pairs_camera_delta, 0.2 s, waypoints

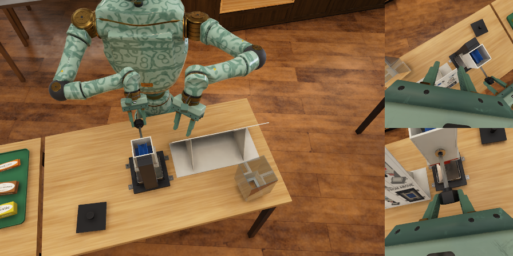R -240 -22 1331, 11 90 42, -97 19 -14, 43. L -37 6 1093, -24 82 52, -86 -43 28, 45. Base. Camera 2109, 1 -55 -84

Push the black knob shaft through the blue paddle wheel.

R: position x=+3 y=+11 z=-8 rotation rx=-0.1 ry=+0.1 rz=-0.1 grip=-10 | L: position x=+0 y=+0 z=+0 rotation rx=-0.3 ry=-0.1 rz=-0.2 | base forward=+0 left=+0 turn_left=+0.0
